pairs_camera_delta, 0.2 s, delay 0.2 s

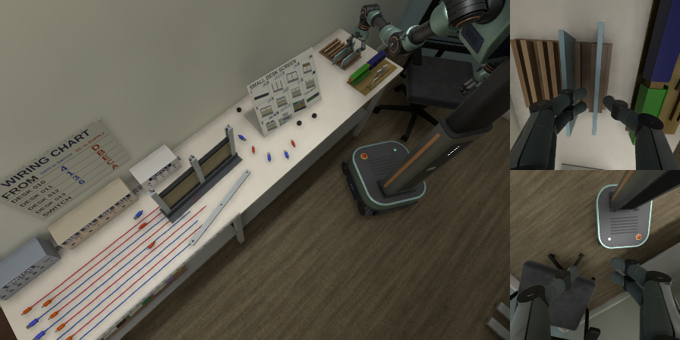R 1133 -414 1520, -3 49 87, -98 17 -13, 45, tips 0 -31 145, 12 30 146, -12 30 146. L 565 -690 1642, -3 41 91, 68 68 -28, 23, tips 0 20 145, 12 -20 147, -12 -20 147. Base. Camera 1271, 0 -44 -90

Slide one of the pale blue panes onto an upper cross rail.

R: position x=+0 y=+0 z=+0 rotation rx=+0.0 ry=+0.1 rz=+0.0 grip=+1 thumb thumb_x=+0 thumb_y=+0 thumb_z=+0 index index_x=+0 index_y=+0 index_z=+0 middle middle_x=+0 middle_y=+0 middle_z=+0 | L: position x=+1 y=+11 z=+20 rotation rx=+0.1 ry=+0.0 rz=+0.0 grip=-18 thumb thumb_x=+0 thumb_y=-7 thumb_z=-2 index index_x=+0 index_y=+8 index_z=-2 middle middle_x=+0 middle_y=+7 middle_z=-2 | base forward=+0 left=+0 turn_left=+0.0
